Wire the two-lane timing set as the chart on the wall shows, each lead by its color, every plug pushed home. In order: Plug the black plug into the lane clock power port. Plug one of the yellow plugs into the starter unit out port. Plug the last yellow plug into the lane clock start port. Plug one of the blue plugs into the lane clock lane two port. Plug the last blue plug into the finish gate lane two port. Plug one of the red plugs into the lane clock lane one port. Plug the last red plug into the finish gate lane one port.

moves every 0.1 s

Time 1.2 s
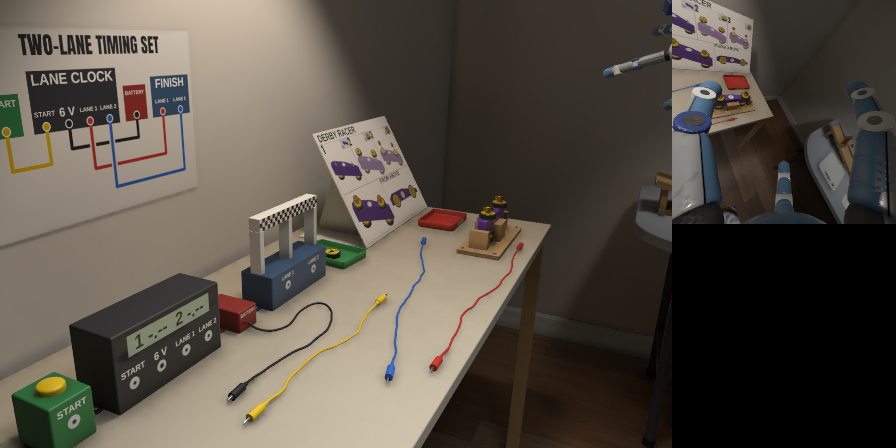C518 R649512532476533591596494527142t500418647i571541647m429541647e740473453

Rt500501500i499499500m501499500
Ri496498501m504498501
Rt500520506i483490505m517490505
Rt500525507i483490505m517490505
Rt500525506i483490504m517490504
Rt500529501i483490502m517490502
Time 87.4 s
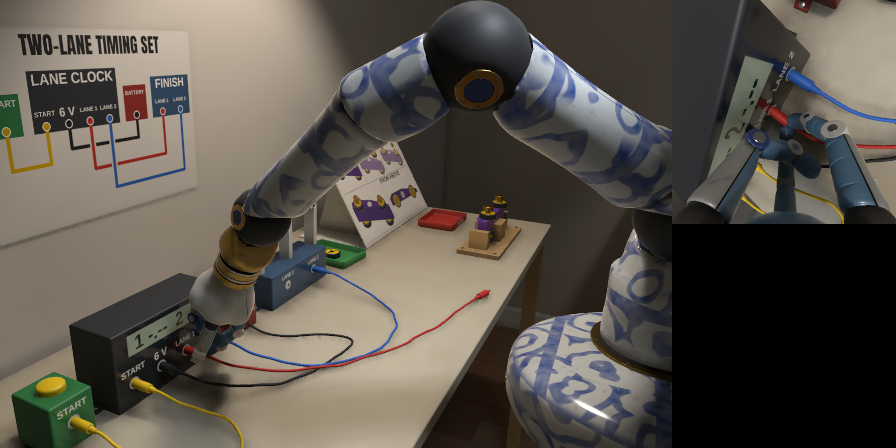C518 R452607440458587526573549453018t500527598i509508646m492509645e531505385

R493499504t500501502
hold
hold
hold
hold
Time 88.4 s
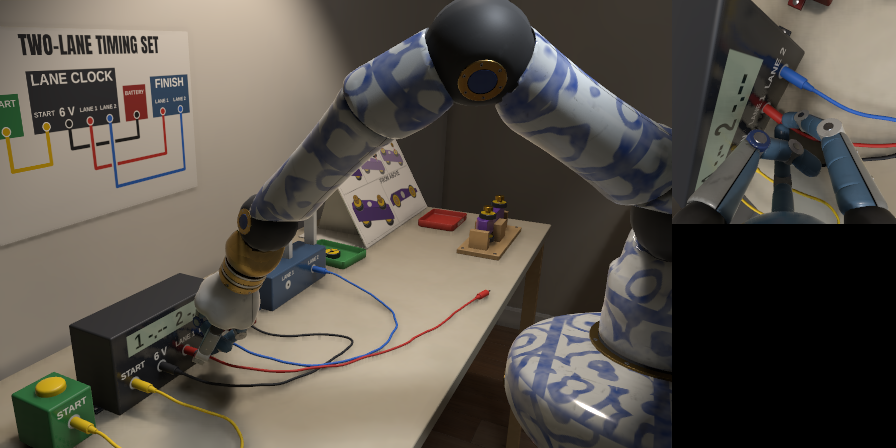C518 R454608439457586527573550454013t500528600i507501644m492502644e532503386

Rm508499496
Rt500500501i493499496m508498495
Rt500500502i492498496m509497495
Rt500500501i491497495m510496494
hold
Rt500499497i507505501m493505501
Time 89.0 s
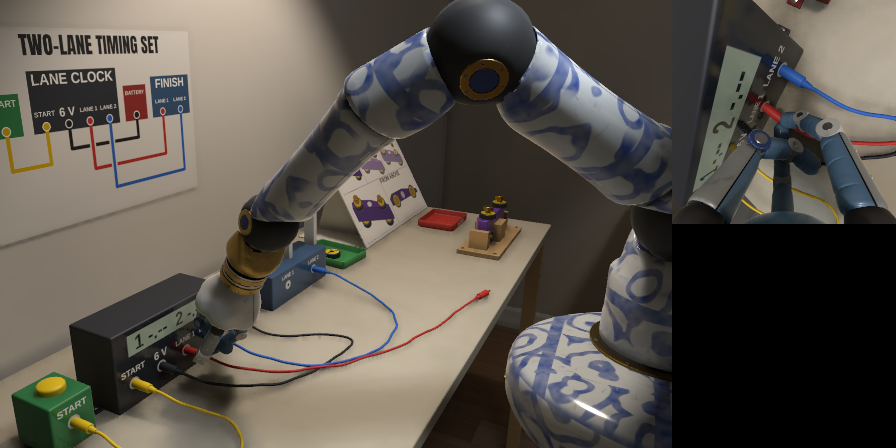C518 R454608439458586527573550454012t500528602i507500644m493500643e533503385

Ri505505500m494505500
hold
Ri506505502m495504502
Rt500500501i502503503m499502503
Rt500501501i500502502
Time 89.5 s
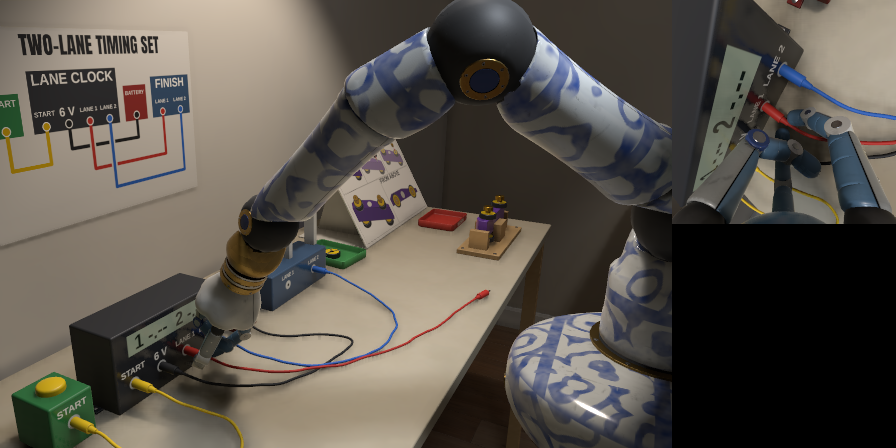C518 R454608439457586527573550454022t500527599i514506645m486506645e533503385

Rt500501502m502500502
Rt500501502m502500501
Rt500500502
Ri499500501
hold
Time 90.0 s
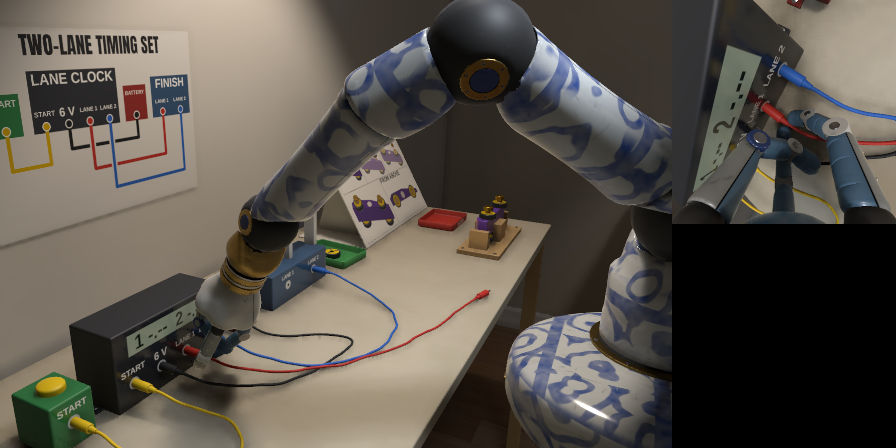C518 R454608439457586527573550454021t500528602i512507647m488506647e533503385

Rt500500499
Rt500500498
R506494500
R517484499500501501500
R529477507502504502500
R539478523504507504500t500500501
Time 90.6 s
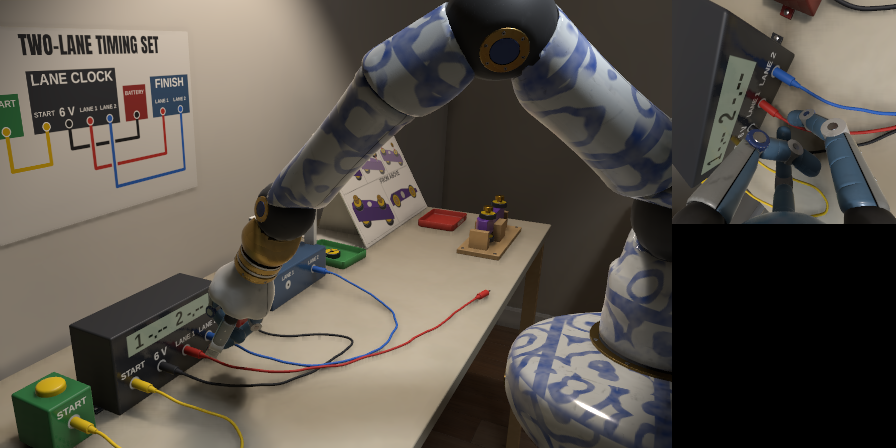C518 R459604439457586528572551453021t500528600i512507647m488506647e538496386

R544485537504509506500t500500502
R545491546505511506500
R545494547505514505500t500500498
R547497542504518503500e515488527
R549499537502522502500e509493505
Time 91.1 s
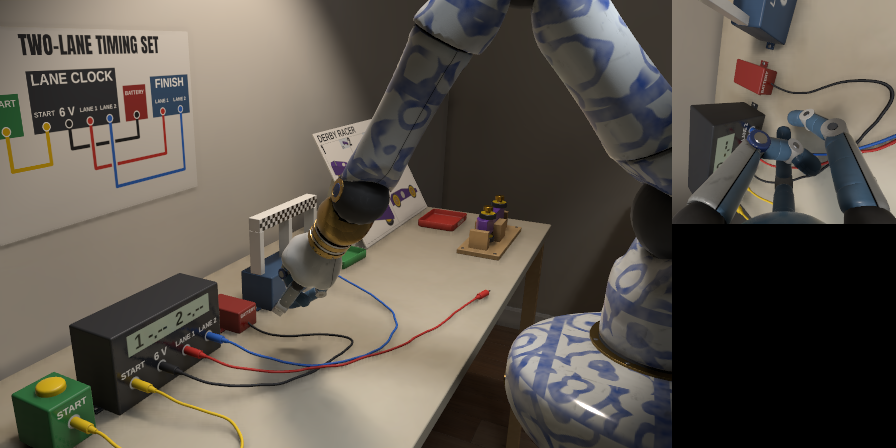C518 R484597461457578546553563443021t500528600i512507647m488506647e550480411

R552501534501526500500e504496494
R554502530499528499500e501498490
R553502526498529498500t500500501e500500490
R551502523498530498500t500500502e500500497
R550503521497530498500
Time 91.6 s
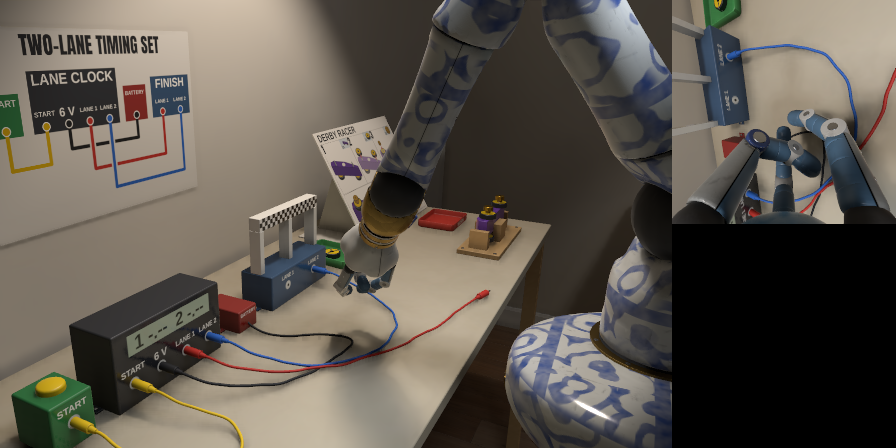C518 R510597476480579558524562425021t500528600i512507647m488506647e552479409

R550503519496530498500t500500502
R550503519496530499500
R549503520496530500500t500500498
R548503520496529500500
R547504520496529500500
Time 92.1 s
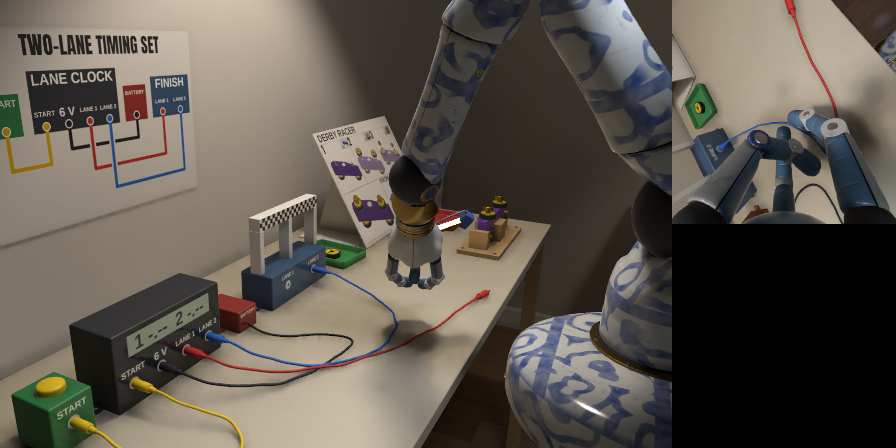C518 R540599487514583553478555420021t500528600i512507647m488506647e555477419

R546506520496530501500
R543509518497528501500
R536511516498524501500t500500501
R528512513498520501500
R521512511499516501500t500500502
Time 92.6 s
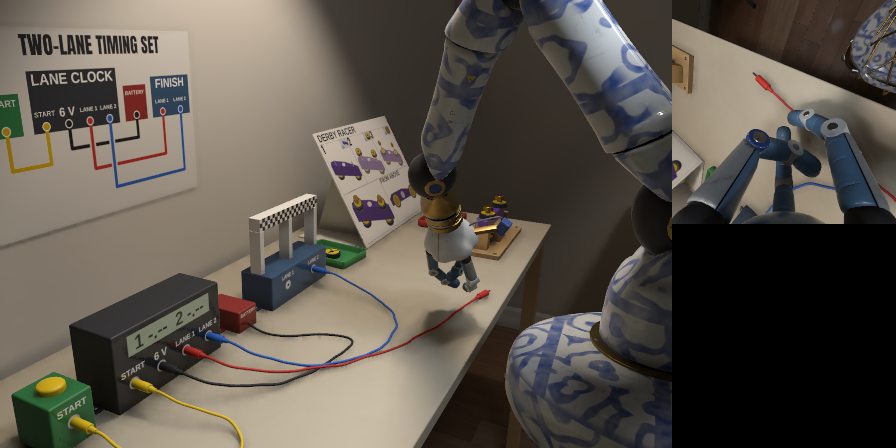C518 R560604494533586539445551434021t500528600i512507647m488506647e556480433

R513511508500512500500t500500502
R507510504500508500500
R503507502500504500500t500500498
R502504501500502500500
hold
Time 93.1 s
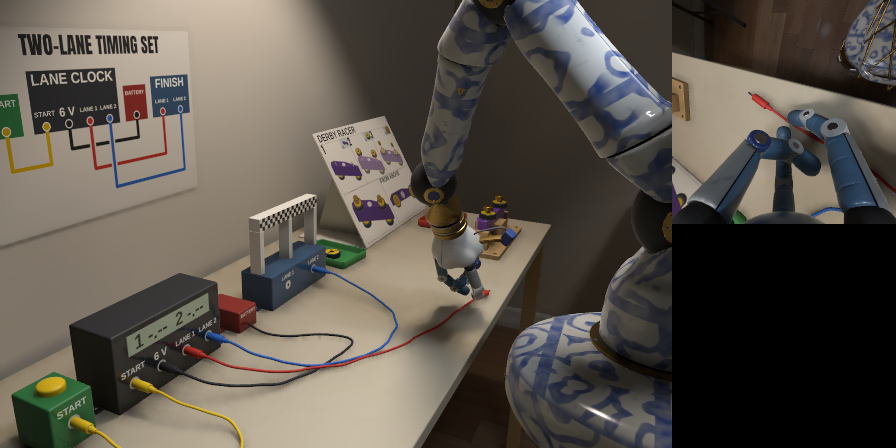C518 R565609497538587532434550444021t500528601i512507647m488506647e554484438

hold
hold
R507506512500497500500t500500501
R513512523500495501500
R513514523500496501500t500500502
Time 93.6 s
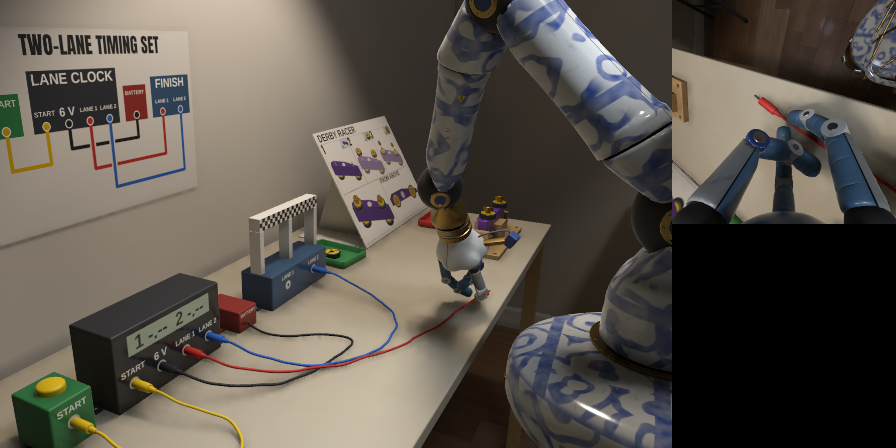C518 R569612503537587533436550441021t500528600i512507647m488506647e553487441

R510511516500497500500t500500502
R507508509
R504506506t500500498
R502504503
R501503502m499502500
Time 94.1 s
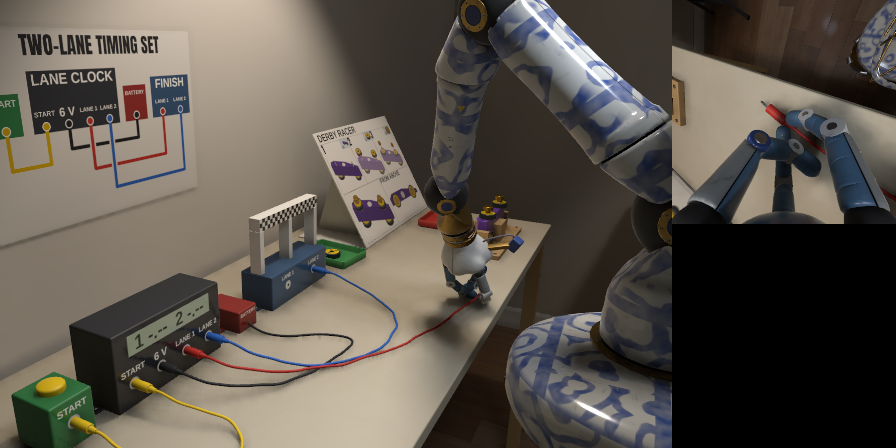C518 R571615507536587534438550440019t500528600i511505646m489505646e552490446

R501503501i502503501m498503501
Ri503505501m496505502
Rt500500501i504507503m495507504
Ri505509503
Rt500500502i492500498m507499499
Rt500500502i486494492m513493492
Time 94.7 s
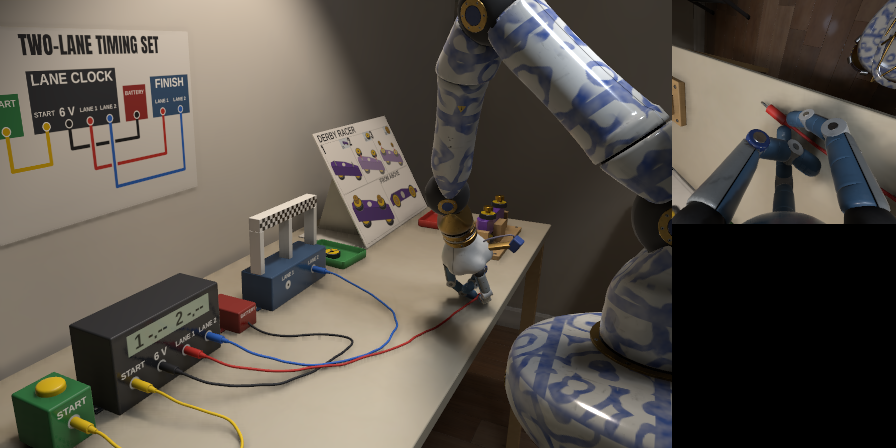C518 R571616507536587534437550440017t500528601i510505645m491505645e552490446

hold
Rt500500498i490496494m511497493
Rt500499497i491499495m510499495
Ri491500496
Rm510499495
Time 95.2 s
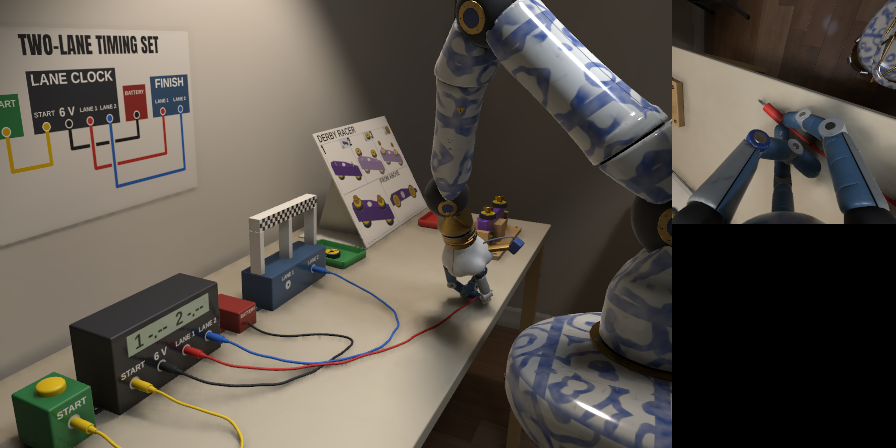C518 R572616507536587534437550440014t500527599i508502644m492502644e551491446

hold
hold
hold
R497487499500493501500
R493474498499485502500
R485472495497478503500
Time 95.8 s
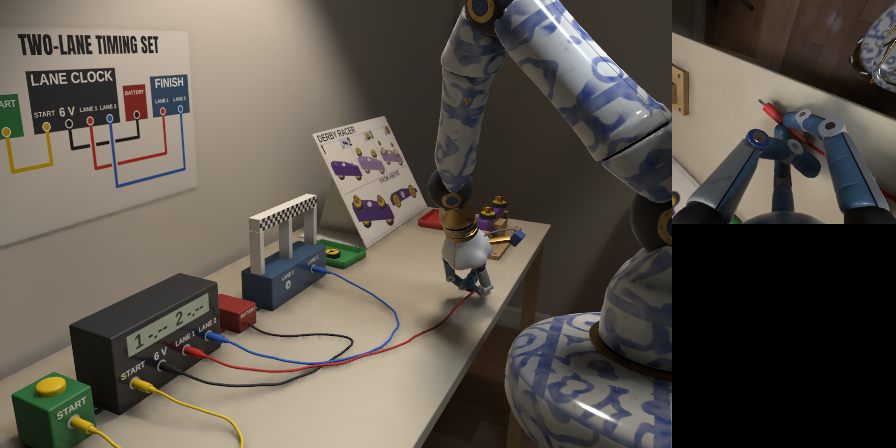C518 R570611507531587537443549434013t500527599i508502644m492502644e555486443

R475478493495474503500
R466486490494472503500
R462493489494472502500
R459498488496471502500
R458500488497471501500
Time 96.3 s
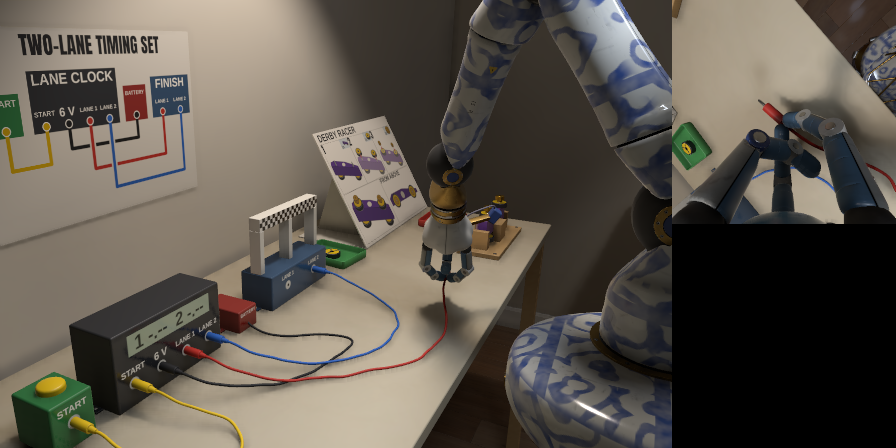C518 R552604502508591540482540410013t500527599i508502644m492502644e565478439

R457500486498471501500
R457500487498471501500
R457500487498470501500
R458500487499470500500
R457500487500471501500
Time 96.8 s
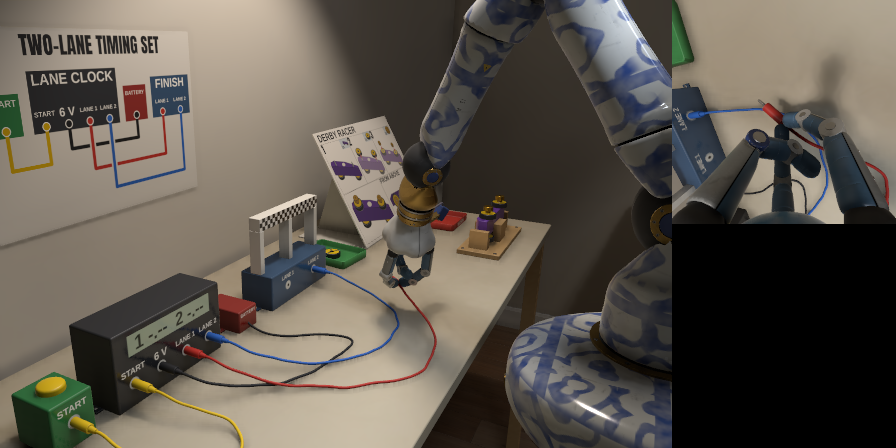C518 R529604495488593536531538413013t500527599i508502644m492502644e567478441

R457501487501471502500
R458502490504472504500
R460503492506473506500
R462504496506475507500e461512473
R465504501505478507500e466515480
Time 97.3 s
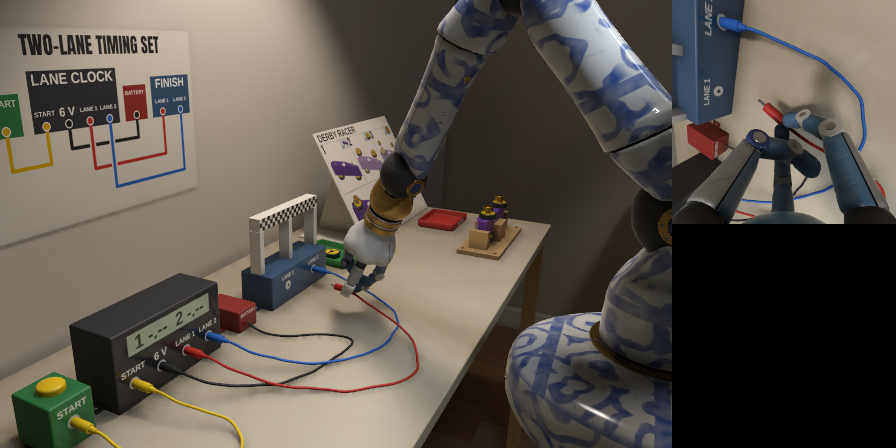C518 R506606490466589531566546441013t500527599i508502644m492502644e556482437

R471504507504483506500e477515495
R477505508502487504500
R483504509501491502500
R489503507501495501500
R494501504501498501500
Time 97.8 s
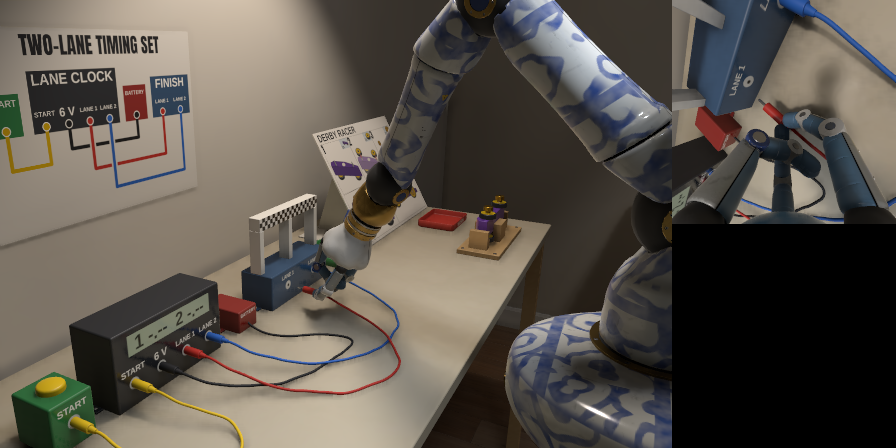C518 R495608493455586526574552458013t500527599i508502644m492502644e550488439

R497500502500499501500
hold
hold
hold
R495500508499498499500
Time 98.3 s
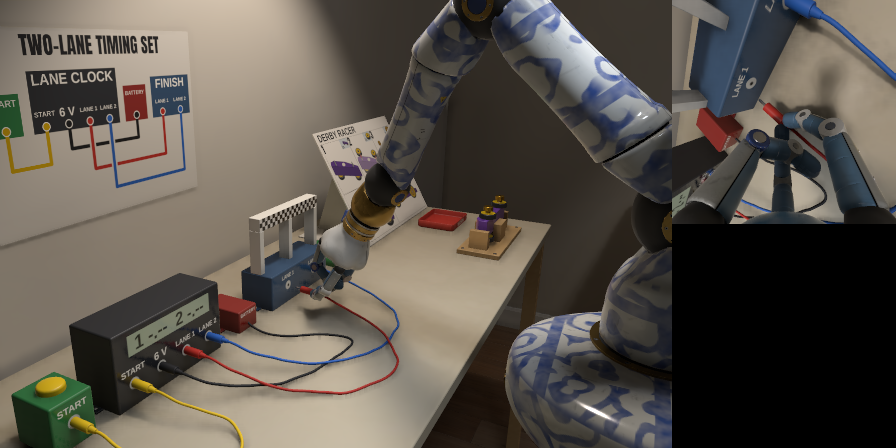C518 R494608494454585525574553459013t500527599i508502644m492502644e549488440

R491500516499497498500
R493500515
R496500506
R497499502
R497499502
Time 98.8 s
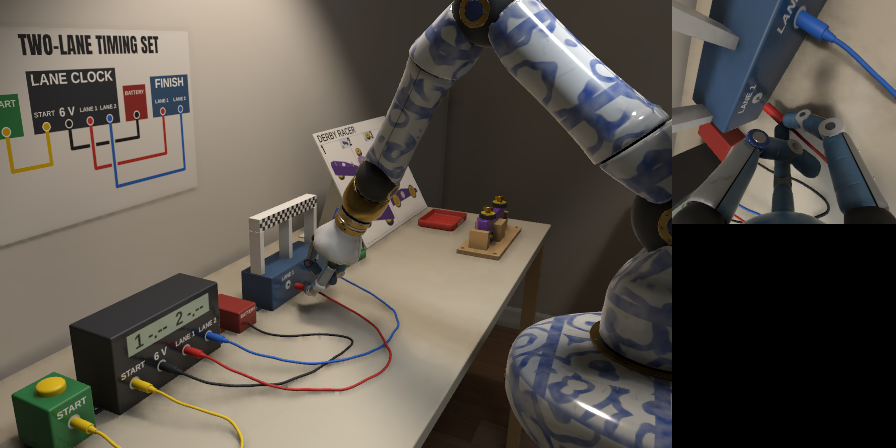C518 R491609499455586523577551460013t500527599i508502644m492502644e550491444

R497499502
R497500502
R497500501
R498500501
hold
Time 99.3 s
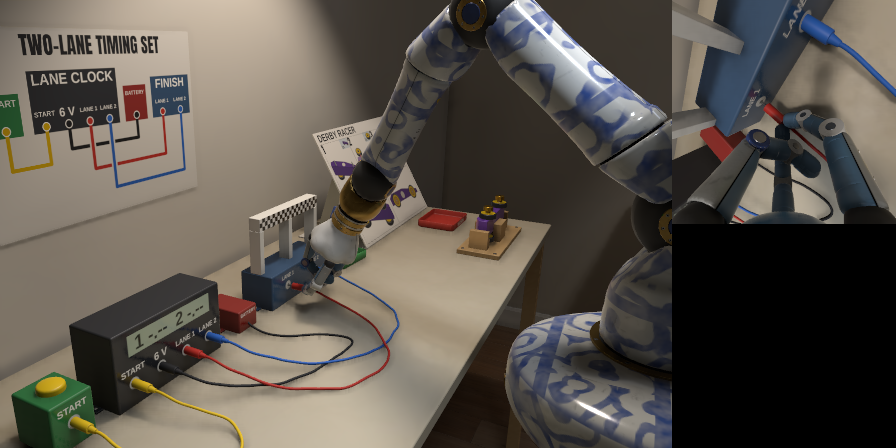C518 R490609499455586523577551460013t500527599i508503644m492502644e549491444

hold
R499500500
hold
hold
R497499501
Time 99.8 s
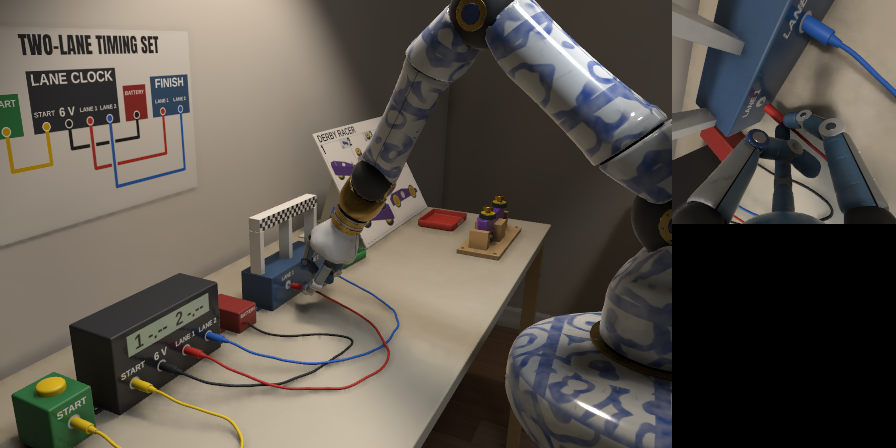C518 R490609499455586524577551460013t500527599i508503644m492502644e549492444

R494499502
R493499503
R492498504
R493498504
R493498503
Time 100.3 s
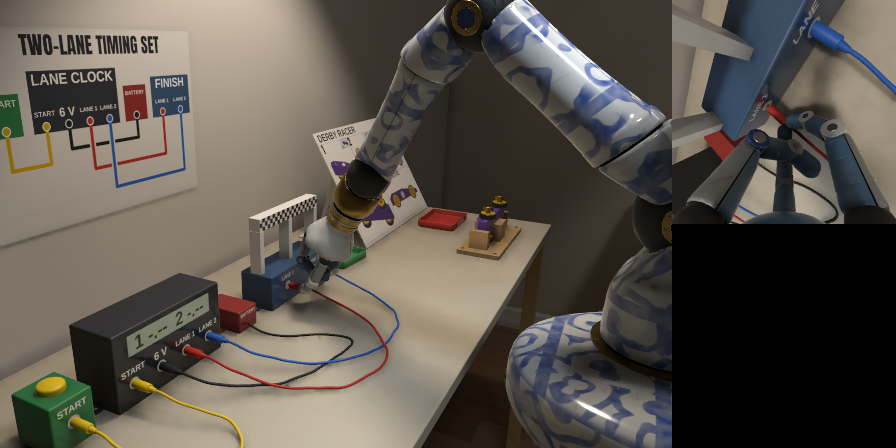C518 R488608500455586523577550460016t500527599i508507645m492506644e547493443

R493499504m510494494
R493499504t500501501i491493495
R492499504t500501502m510492494
R492500504
R493500504
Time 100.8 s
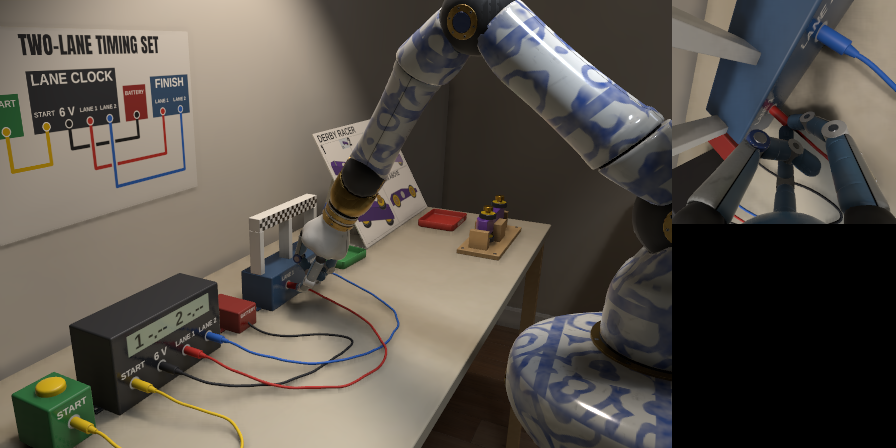C518 R486608501456587523577550460018t500528601i508509645m492508645e546494442

R493499504t500500499
hold
hold
hold
R499502500
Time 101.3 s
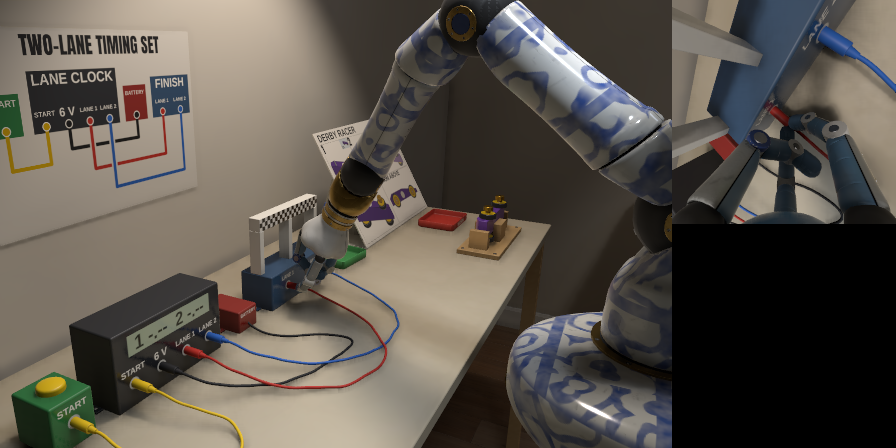C518 R486607501456587523577550460020t500528600i508510645m492509645e545494442

R504503498
R505503497
R505502497
Rt500500502i491498495m510497494
Ri491500496
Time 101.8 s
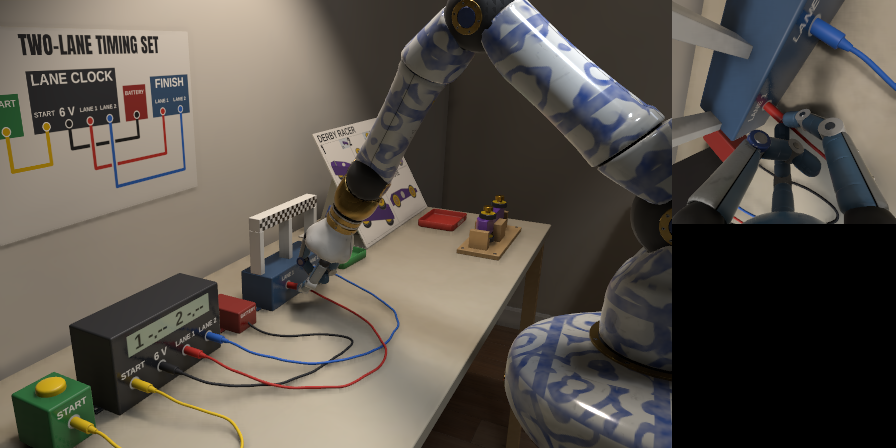C518 R488609500455586524577551460013t500528601i509502644m493501643e548492444

Rt500500499m510499495
Ri490501496
Rt500499498i506503500m493504501
Rm494504500
Ri506504499
Ri505503500m494504501
Rt500501501i500502501m498503502
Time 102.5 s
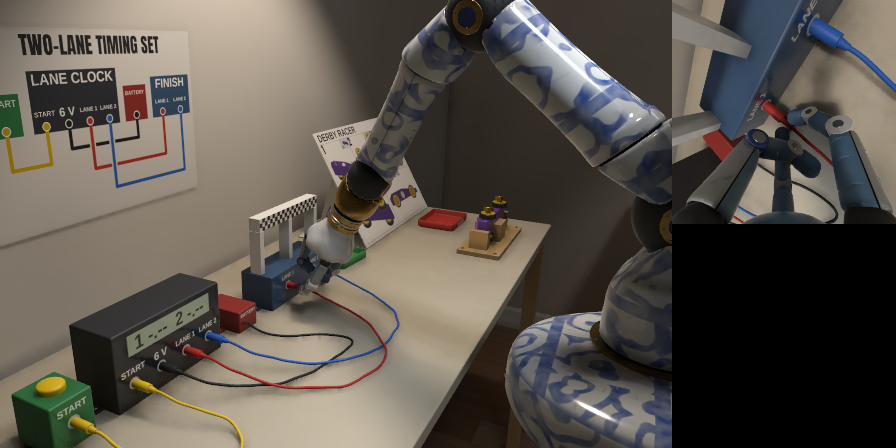C518 R488608500455586523577551460020t500527599i514505644m488504643e548492444

Rt500501502i497501502m500502503
Rt500501502m502500502
Ri497500502m502500502
Rt500500499
Rt500499498
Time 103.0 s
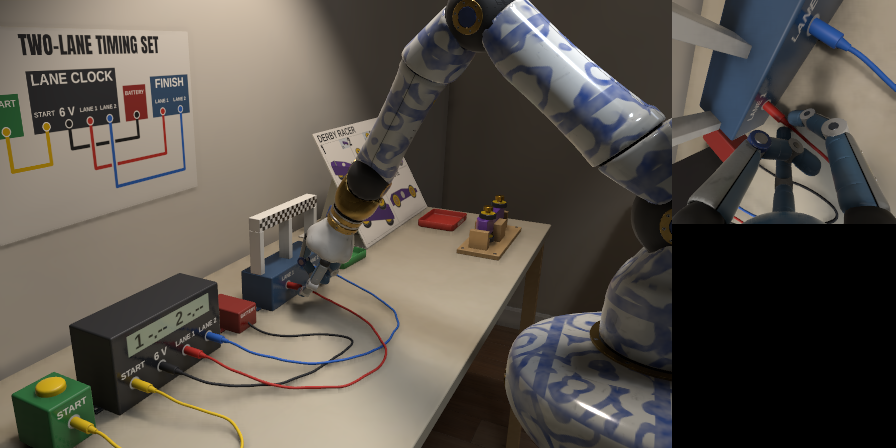C518 R488608500455586524577551460021t500528600i512507647m488507647e548492444

hold
hold
hold
R509489496t500500501
R518476492
R526464488t500501502
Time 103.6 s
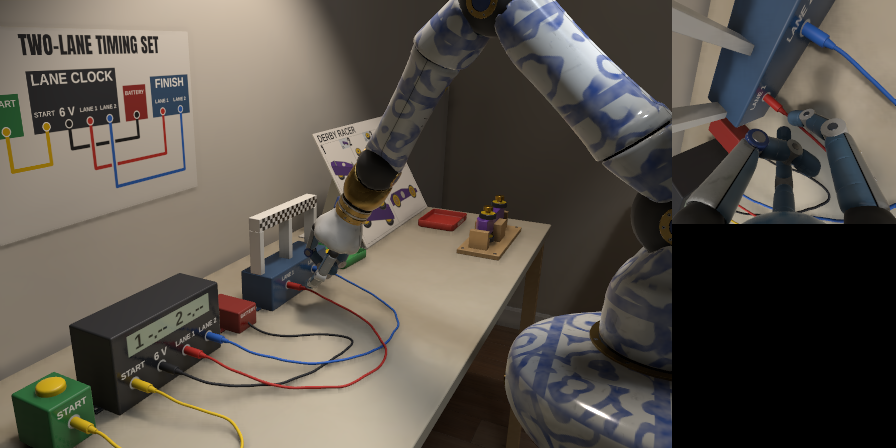C518 R493602498455586524576551460020t500527600i512507647m488507647e551488441

R530459485t500501502
R532455483
R532454483
R528460486t500500498
R523466488
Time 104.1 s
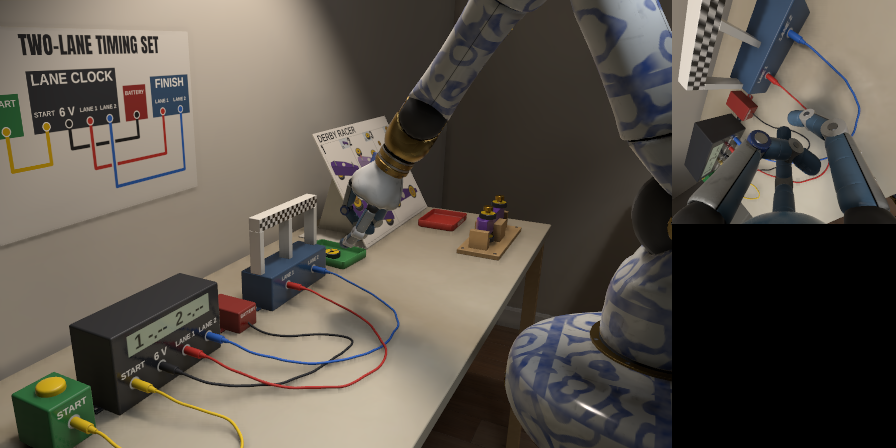C518 R508579490454586524576552460021t500528601i512507647m488507647e569472426

R517475491t500499498
R512483494
R506492497
Rt500500501
hold
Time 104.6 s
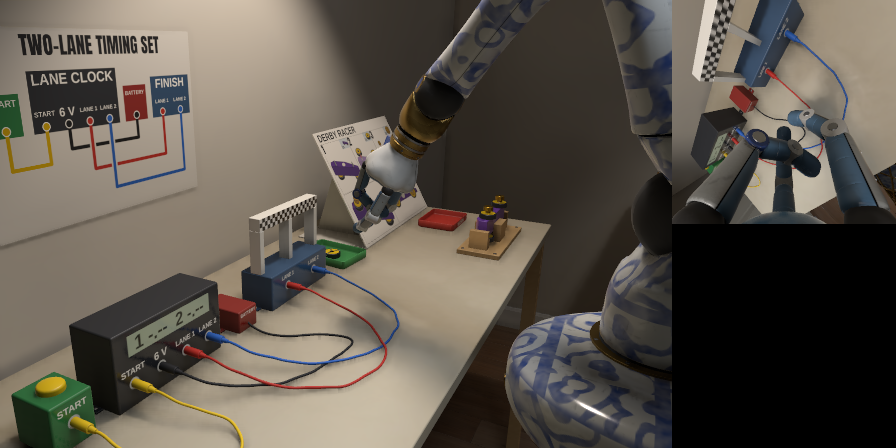C518 R513573487455586524576551460020t500528600i512507647m488507647e576468421

Rt500501502
Rt500497510i506503499m494504499
Rt500488522
Rt500488522i515508505m486508505
Rt500490511i514508505m486508505
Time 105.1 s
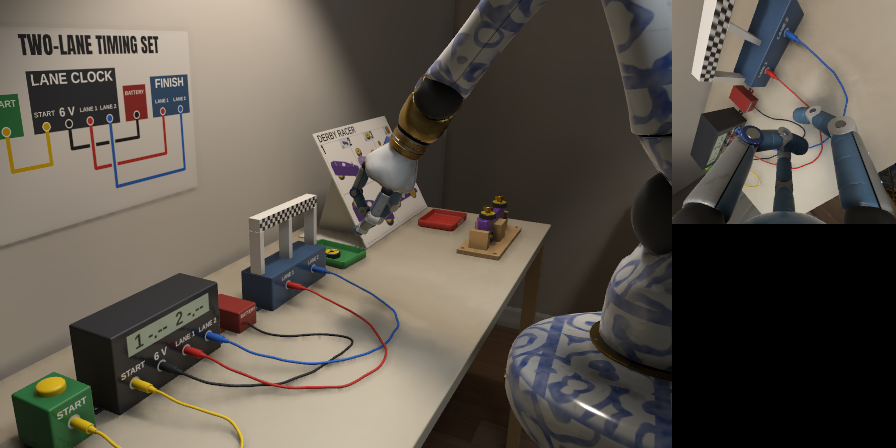C518 R512574487455586523576551460028t500518622i521512649m479512649e576468421

Rt500489509i514508504m485508504
Rt500480518i515509502m485509502
Rt500480518i515509502m485509502
Rt500478516i515509501m485509501
Rt500475513i515509500m485509500
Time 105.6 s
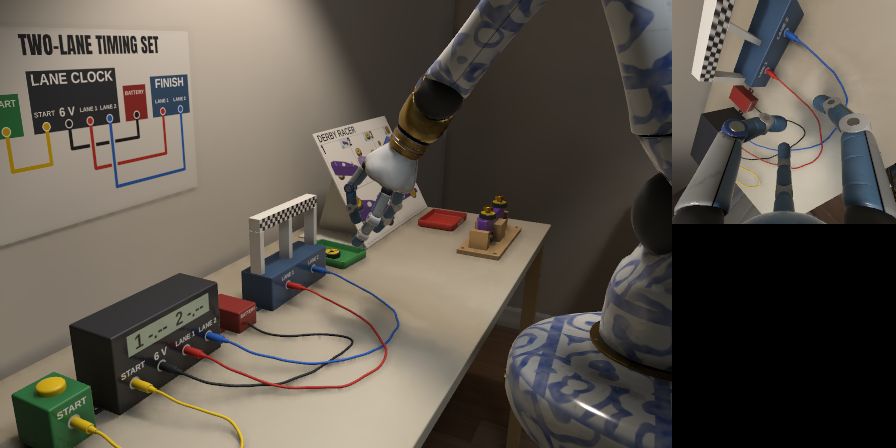C518 R512574487455586523576551460055t500492643i542524653m457525652e576468421

Rt500474511i515509499m485509499
Rt500473508i515509498m485509498
Rt500474504i515509497m485509497
Rt500477501i515509496m485509496
Rt500477499i513507496m487507496
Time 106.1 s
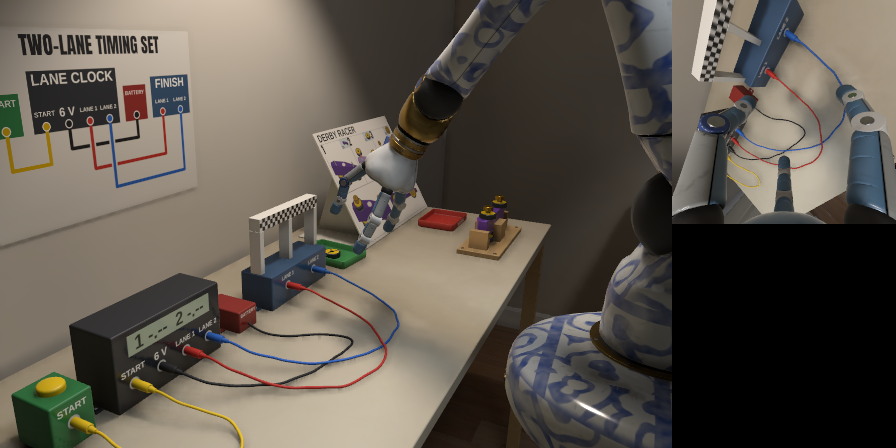C518 R512574487455586523576551460117t500452653i565538649m435538649e576468421

Rt500477498
Rt500478496m496502498
Rt500481495i502501499
Rt500485495
hold
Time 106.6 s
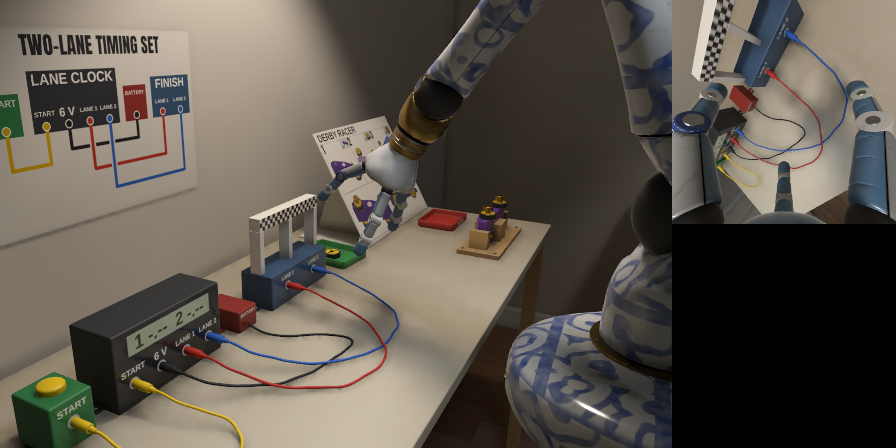C518 R512574487455586523576551460142t500423648i571541647m429541647e576468421

hold
hold
Rt500499500
hold
hold
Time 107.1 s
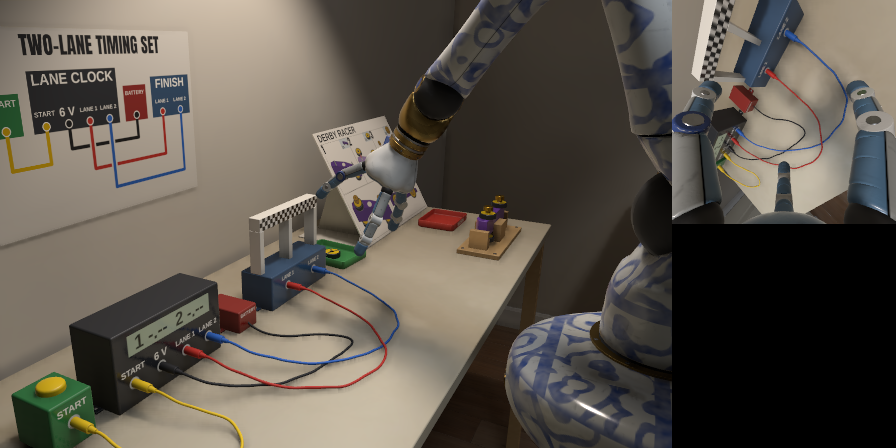C518 R512574487455586523576551460142t500418647i571541647m429541647e576468421

done
